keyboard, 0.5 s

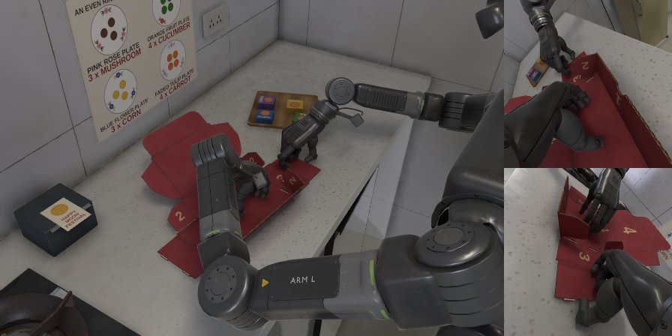R 117 777 998, -11 99 -6, -86 -13 -50, 32, tips 15 14 107, 16 78 108, 7 44 74, -10 40 66, -21 39 59. L 0 760 837, -1 100 0, -61 0 -79, 65, tips 15 -6 125, 21 -87 125, 4 -85 125, -13 -87 121, -28 -89 109. Base. Camera 777, 0 62 79, 100 0 0

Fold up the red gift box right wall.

R> a1 r15 k6 j10 x2 L> x2 thumb -1 -2 0 middle 1 -2 0
